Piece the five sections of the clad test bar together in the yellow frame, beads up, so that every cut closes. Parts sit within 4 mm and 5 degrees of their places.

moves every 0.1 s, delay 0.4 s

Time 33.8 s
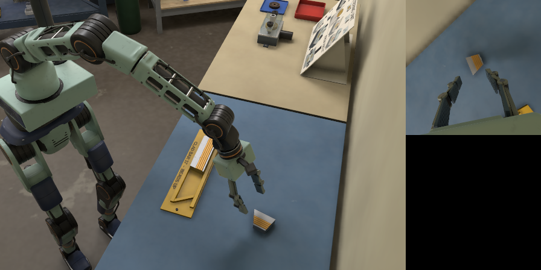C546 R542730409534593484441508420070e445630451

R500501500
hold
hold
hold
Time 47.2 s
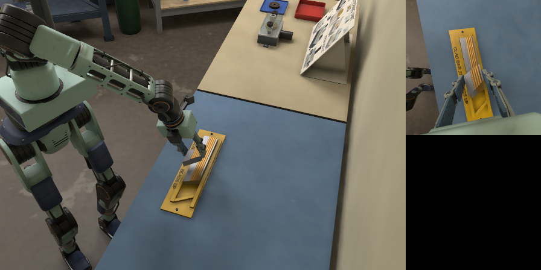C546 R496726448524594524594484471049e406612427

R497514486502500507500
R499512495500500503500
R500507499
R500503500
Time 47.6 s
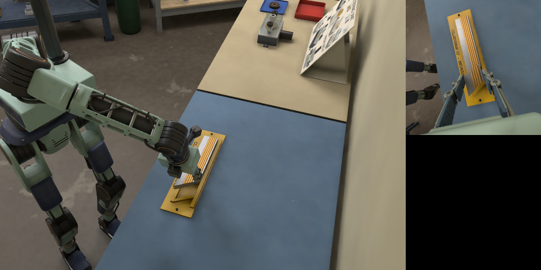C546 R493730430505593538594508467049e410629420

hold
hold
hold
hold
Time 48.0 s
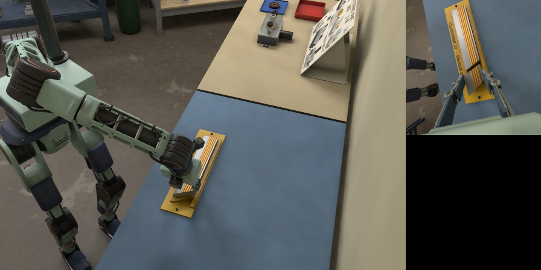C546 R492734429503593538594510467049e413632420

hold
R500499501
R501500503
R502501505
R502502505499500501500
R502502504
R503501503
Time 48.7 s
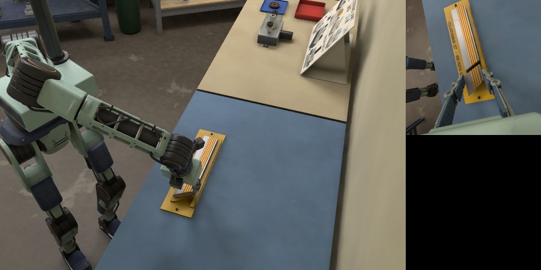C546 R493735429503593538594510467049e413632420

R503502503
R503503502
R503503501
R501502501499500498500
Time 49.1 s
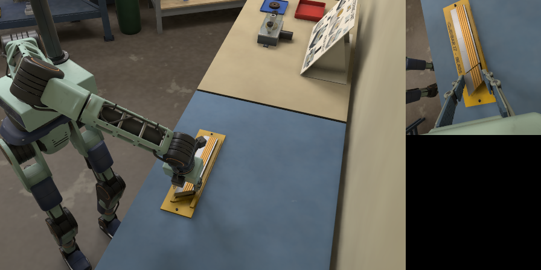C546 R494736431502593537594511467049e415632421

R499502501498500495500
R498504501498500493500
R498502501498500493500
R499501501
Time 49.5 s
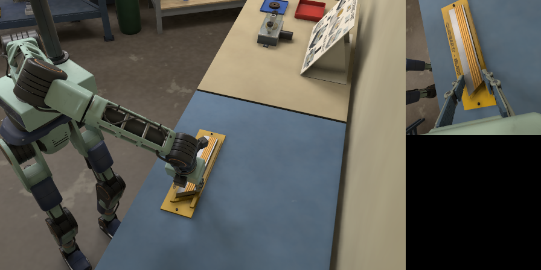C546 R495738432502593537594511467049e415633421

hold
R500500501
hold
hold
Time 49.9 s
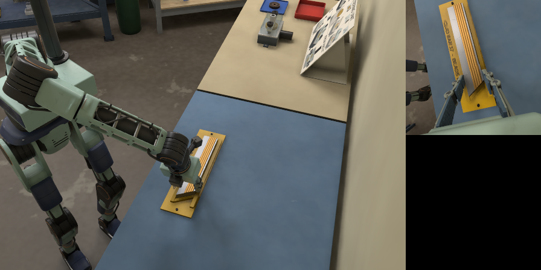C546 R494739433511594533594500467049e410630420

R501501501500500500511
hold
hold
hold
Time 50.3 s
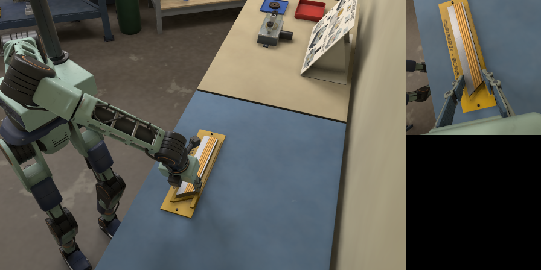C546 R494739433511594533594500467049e410630420

R499499500500500500510
R499497500
R500493500
R500485500499500498500
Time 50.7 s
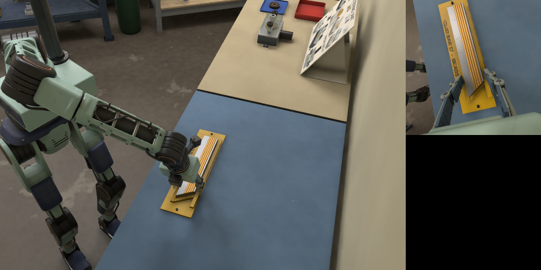C546 R494739433511594533594500467060e411630420

R500478500496501496500
R500471499490502491500
R500466499485503487500
R500461500485503488500
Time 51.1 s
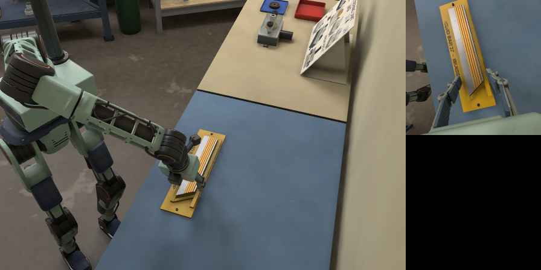C546 R494736433512594533594499467071e409627420

R500459501489502491500e481459524
R500461500498501497500e482481509
R499468500506499501500e486499496
R501481500507498502500e493507492
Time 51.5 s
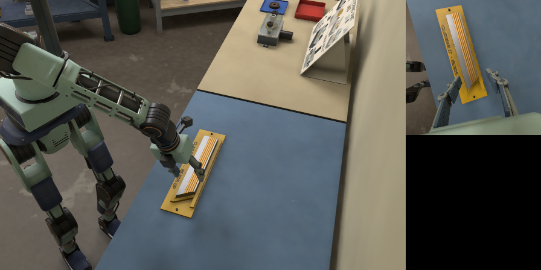C546 R494721432529595514591477466071e400607428

R501491500506499502500
hold
hold
hold
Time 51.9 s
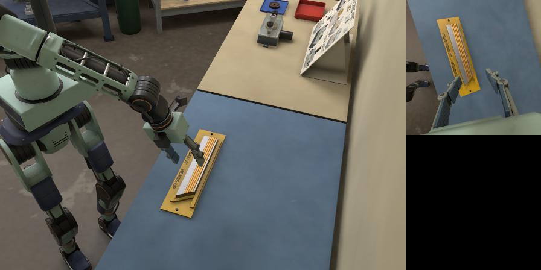C546 R494708432531594515591476465070e394603430

hold
R500500500
hold
hold
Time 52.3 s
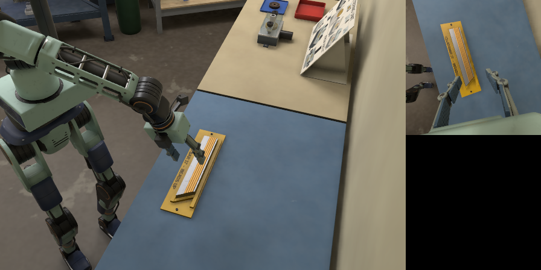C546 R494707433530594518591478465071e394604429

hold
hold
hold
hold
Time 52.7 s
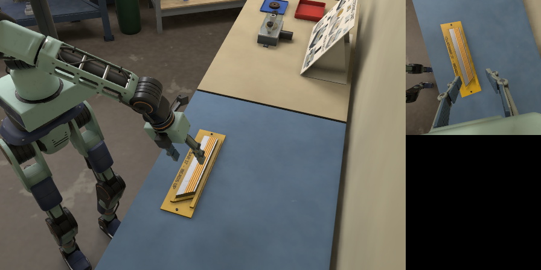C546 R494707433530594518591478465071e394604429

hold
hold
hold
hold
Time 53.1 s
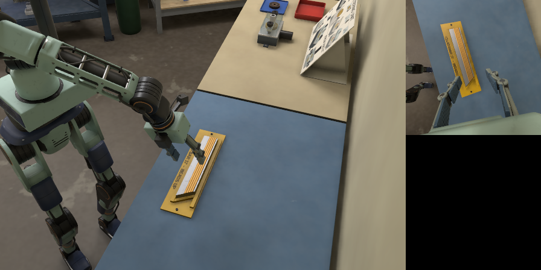C546 R494707433530594518591478465071e394604429

done
